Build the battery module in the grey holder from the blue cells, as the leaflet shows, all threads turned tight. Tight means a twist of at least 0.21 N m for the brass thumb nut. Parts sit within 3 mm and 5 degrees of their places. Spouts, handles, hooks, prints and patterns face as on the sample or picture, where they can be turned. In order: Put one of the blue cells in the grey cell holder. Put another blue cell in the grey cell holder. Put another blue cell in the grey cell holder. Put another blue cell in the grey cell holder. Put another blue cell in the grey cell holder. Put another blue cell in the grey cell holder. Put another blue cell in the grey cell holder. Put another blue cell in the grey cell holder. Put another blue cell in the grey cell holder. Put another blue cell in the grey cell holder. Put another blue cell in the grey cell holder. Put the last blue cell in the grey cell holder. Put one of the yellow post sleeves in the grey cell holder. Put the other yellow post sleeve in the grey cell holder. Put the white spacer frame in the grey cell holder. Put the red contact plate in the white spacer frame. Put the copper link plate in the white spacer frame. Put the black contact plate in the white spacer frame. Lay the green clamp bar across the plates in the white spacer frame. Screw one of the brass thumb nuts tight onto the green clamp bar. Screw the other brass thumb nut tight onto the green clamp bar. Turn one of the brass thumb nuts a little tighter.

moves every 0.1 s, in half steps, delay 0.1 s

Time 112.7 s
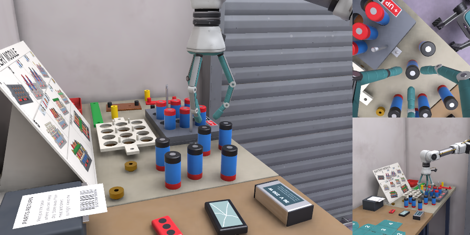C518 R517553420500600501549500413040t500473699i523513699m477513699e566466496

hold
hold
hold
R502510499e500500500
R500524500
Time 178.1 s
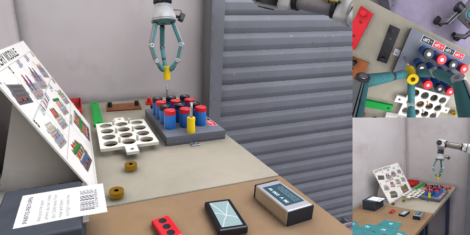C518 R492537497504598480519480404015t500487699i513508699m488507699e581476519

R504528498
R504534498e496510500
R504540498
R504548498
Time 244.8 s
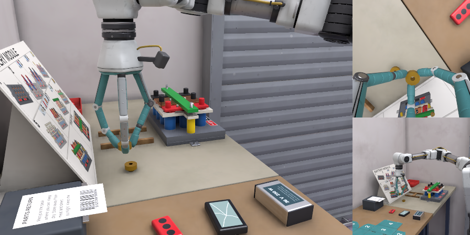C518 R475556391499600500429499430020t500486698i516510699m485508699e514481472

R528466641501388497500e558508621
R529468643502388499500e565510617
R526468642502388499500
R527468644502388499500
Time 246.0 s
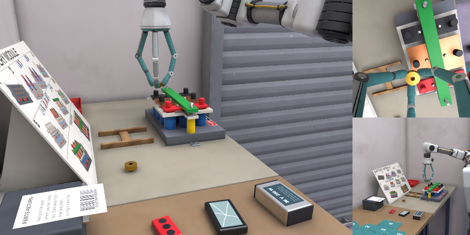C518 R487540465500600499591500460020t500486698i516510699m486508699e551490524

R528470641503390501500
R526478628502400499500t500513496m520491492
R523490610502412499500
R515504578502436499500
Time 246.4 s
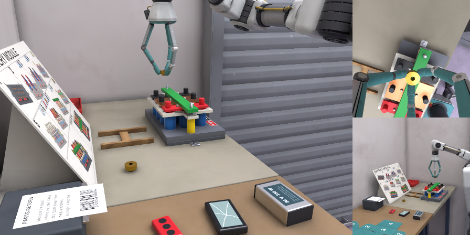C518 R491536488500600500598500520020t500486698i516510699m486508699e564493531

R511512548500460500500
R507510521500480500500
hold
R503500501
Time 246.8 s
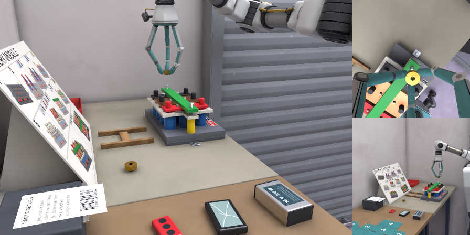C518 R492538497500600499591500542020t500485699i516509699m486509699e570495534

hold
R504498498503500501500
R504496498
hold
hold
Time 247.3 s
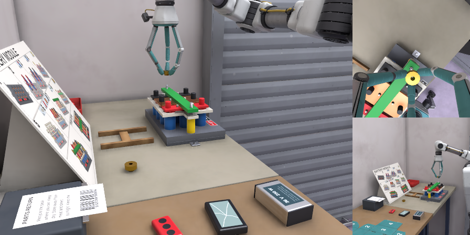C518 R492539497500600500591500542020t500485699i516509699m486509699e571495534

R501508497
R501520497
R501530497
R503530496498500501500e507510505
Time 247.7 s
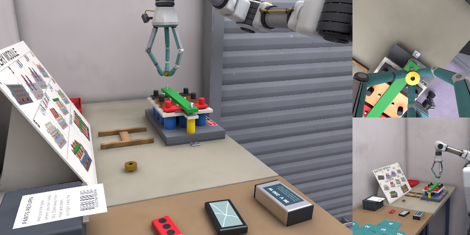C518 R492539497500600501591500542020t500485699i516509699m486509699e571495534

R503520496i478488490e506510503
Re504506503
hold
hold
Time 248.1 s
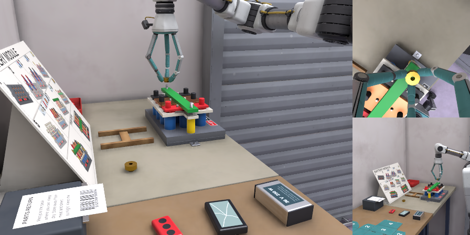C518 R492544496500600500591500543020t500485699i516509699m486509699e572497535

hold
hold
R501500497
R503502496
R504506498
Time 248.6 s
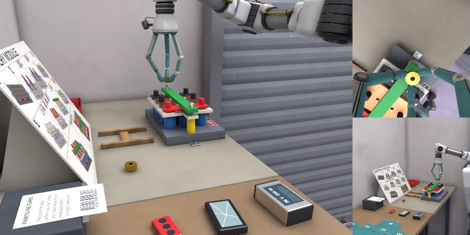C518 R492545496500600500591500542020t500485699i516510699m486509699e572497535

R504508498
R502512499
R502514499
R502512499
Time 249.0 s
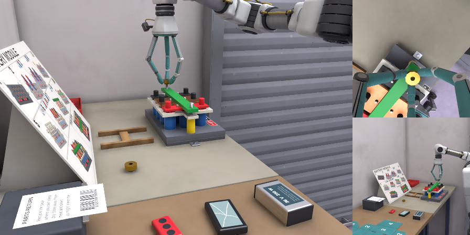C518 R492546496500600500591500542020t500485699i516510699m486508699e572497535

R504508498
R504504498
hold
hold
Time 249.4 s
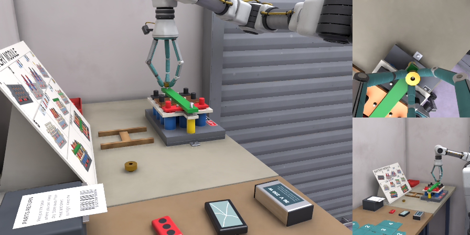C518 R492549496500600500591500542020t500486699i516510699m486509699e573497535

hold
R502496499500546500500
R502496499500592500500t501512497i478488491
R502498499500626500500
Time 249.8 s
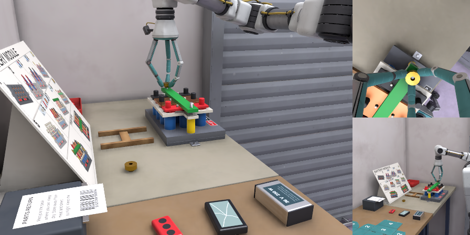C518 R492549496500600500595500531020t500486699i517509699m486509699e573497535

R502498499500638500500
R502498499500640500500t501507498i484494494m511494496
R503498501500642500500t501506498i485495495m509495497
R504498498500642500500t501506498i486495495
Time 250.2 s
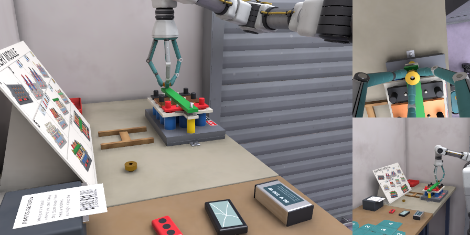C518 R492549497500600500589500455021t500485699i517509699m486509699e573497535

R504496498500644500500t501508497i483494494m510494496
R505496497501644502500t501511496i480493493m514493495
R505498497501642502500t501514495i477491491m517491493
R505496497500642500500t501515495i477490491m518491493
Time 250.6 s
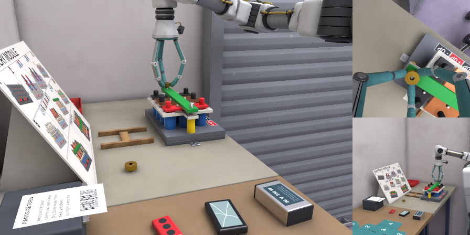C518 R492549497500600500527500404021t500484699i516509698m486508699e573496535

R504496495500642500500t501515495m519491493
R504496495500642500500t501515495
R503496494500642500500
R503496494498642501500
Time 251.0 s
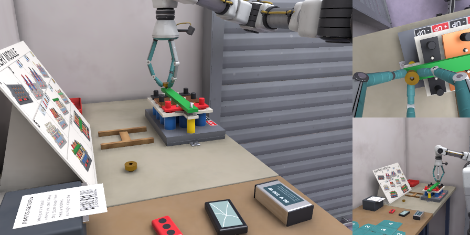C518 R492549497500600501447501415020t500484699i516509698m485507699e573496535

R503496494499642503500
R503496492499642503500
R503496492500644500500
R501496493500644500500
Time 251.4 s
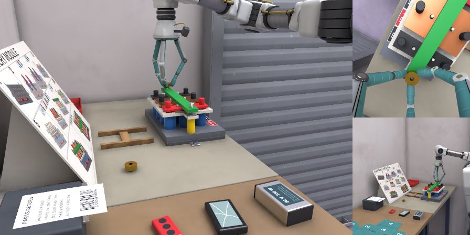C518 R492549497500600500402500481020t500485699i515509698m485507699e574495535

R501496493500642500500t501514495i479488491m521492492
R499496494499642503500
R499496494499642503500
R499496494499642503500
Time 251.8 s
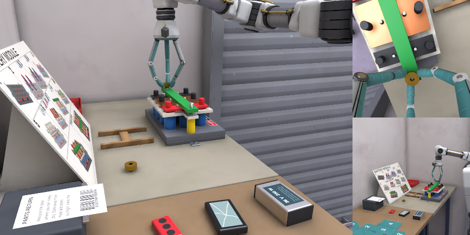C518 R493549497500600500420500559020t500485698i515510698m485508699e573495535

R497496495501642502500
R497496495501642502500
R498496496501644502500
R498496496499644503500
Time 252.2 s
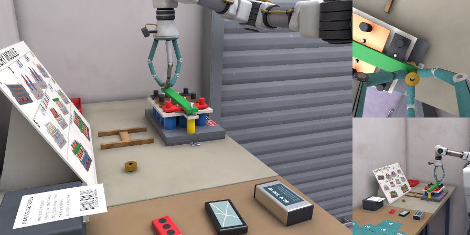C518 R492549496500600501489499599020t500485698i515510698m485508699e573495535

R499496498499636503500
R499496498499596503500
R499496498500552500500
hold
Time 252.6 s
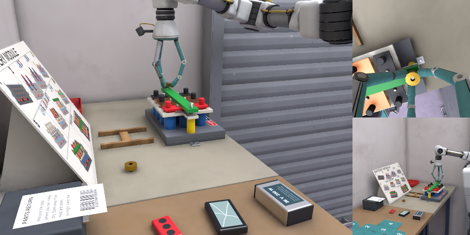C518 R492549496500600500555500583020t500486698i516510698m485509699e573494535

hold
Rt501512497i479487492m522491492
Re501510502
Re500516500
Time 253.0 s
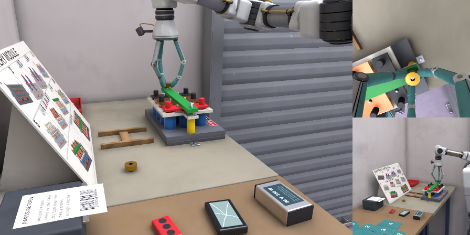C518 R492549496501600500559499581020t500486698i516510698m485509699e573494535

hold
Rt501511496i480487491m520491492
Rt501510497i480488492m519492493
Rt500505499i490494497m510496497
R501496497501498502500t500501500i500500501m500500501
R501496497501496502500t500499500i501500500m499500500
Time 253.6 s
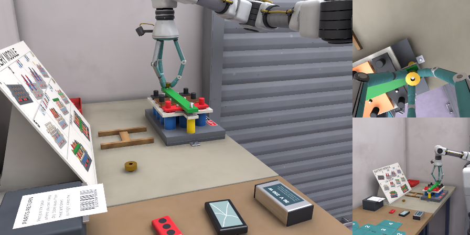C518 R492549496500600500559500580021t500486699i516510699m485509699e573495535

R502498499500494500500t500498500i501501500m499501500
R502498499500470500500t500498500i501500499m499501499
R504498498500428500500t500497500i502501500m499501500
R504496498500388500500t500493500i505502500m496502500
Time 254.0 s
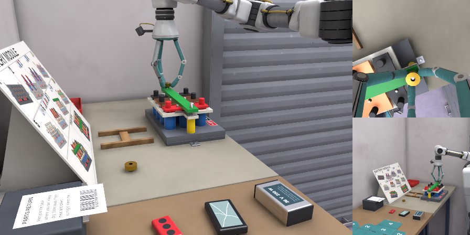C518 R492549496500600500555500583026t500484699i518512699m483511700e573495535

R504496500500366500500m496502499
R504496500500358500500t500495500i503501500m497501499
R504496500500356500500i500499500m499500500
R504498498500356500500i499499500
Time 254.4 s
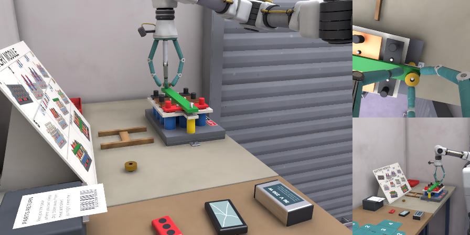C518 R492549496500600500499500600036t500477699i522513699m479512699e573495535

R504498498500356500500
R504498498500356500500
R504496500500356500500
R503496501500354500500e496506502
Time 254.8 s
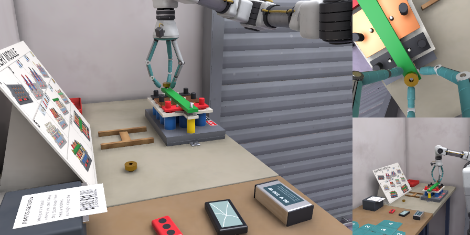C518 R492549496500600500425500567036t500476699i522513699m479512699e574494535

R503496501500354500500
R502496499502354499500
R502498499502356499500
R502496499502356499500
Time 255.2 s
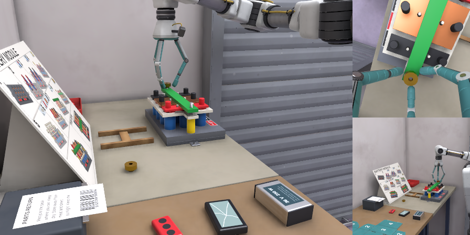C518 R492549497500600500402500478036t500476699i522512699m479512699e574495535

R502498499500356500500
R502498499500356500500
R502498499500356500500
R502496499500356500500
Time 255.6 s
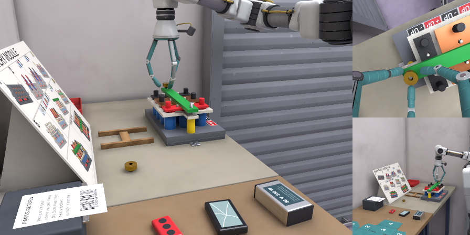C518 R492549497500600500451500413036t500476699i522512699m479512699e574495535

R502496499502354499500
R501496497502354499500
R501496497500354500500
R501496497500356500500
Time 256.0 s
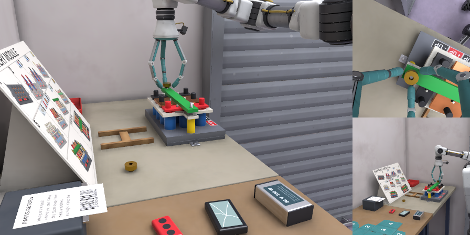C518 R492549497500600500532500405036t500476699i522512699m479512699e574494535

R501498497500356500500e496506502
R503498496500356500500
R503498496500356500500
R504496498500356500500
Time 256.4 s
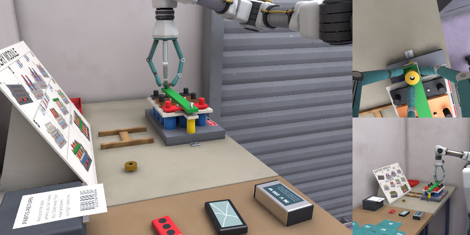C518 R492549497500600500592500460036t500476699i522512699m479512699e573495535

R504496498500354500500
R503496496500380500500t500504500i496498500m504498500
R503498496500426500500
R503496496500470500500t500504500m504498500
